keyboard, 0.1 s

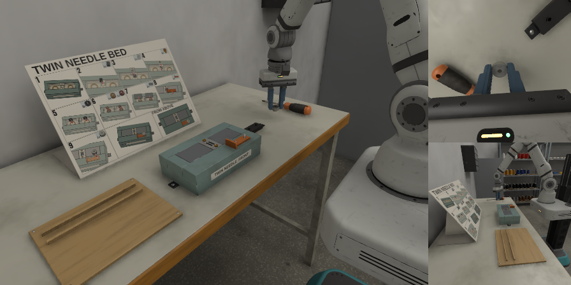R 193 380 919, 0 100 0, -99 0 -11, 25. Base. Camera 1229, -2 49 87, 100 4 0

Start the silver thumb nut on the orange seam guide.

> a9 r12 s17 q3 x24
